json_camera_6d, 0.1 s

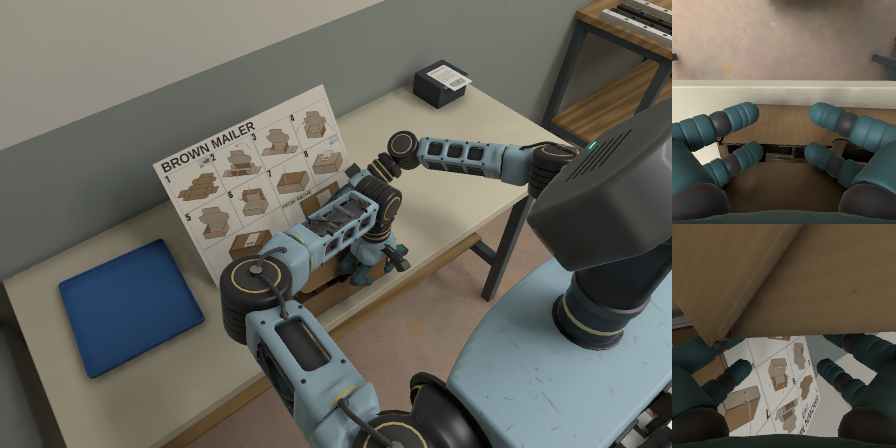R -16 -13 1099, -75 65 11, -1 16 -99, 55, tips 18 -35 118, 19 36 119, -19 36 119, -19 -36 119. L 74 102 1032, 2 66 75, -80 47 -38, 34, tips 19 25 110, 19 -25 109, -19 -25 109, -19 25 109. Base. Camera 1720, -2 -66 -75
{"right": {"position": [-0.016, -0.013, 1.099], "rotation": [0.660, 0.742, 0.118, -0.008, 0.165, -0.986], "gripper": 0.055, "thumb": [0.018, -0.035, 0.118], "index": [0.019, 0.036, 0.119], "middle": [-0.019, 0.036, 0.119], "ring": [-0.019, -0.036, 0.119]}, "left": {"position": [0.074, 0.102, 1.032], "rotation": [0.602, 0.595, -0.533, -0.798, 0.466, -0.382], "gripper": 0.034, "thumb": [0.019, 0.025, 0.110], "index": [0.019, -0.025, 0.109], "middle": [-0.019, -0.025, 0.109], "ring": [-0.019, 0.025, 0.109]}, "base": [0.000, 0.000, 0.000]}

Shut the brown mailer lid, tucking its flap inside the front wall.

{"right": {"position": [-0.013, -0.007, 1.098], "rotation": [0.611, 0.755, 0.237, 0.040, 0.270, -0.962], "gripper": 0.054, "thumb": [0.018, -0.034, 0.118], "index": [0.019, 0.036, 0.119], "middle": [-0.019, 0.037, 0.119], "ring": [-0.019, -0.037, 0.119]}, "left": {"position": [0.073, 0.101, 1.031], "rotation": [0.604, 0.594, -0.531, -0.797, 0.468, -0.383], "gripper": 0.034, "thumb": [0.019, 0.025, 0.110], "index": [0.019, -0.025, 0.109], "middle": [-0.019, -0.024, 0.109], "ring": [-0.019, 0.025, 0.109]}, "base": [0.000, 0.000, 0.000]}
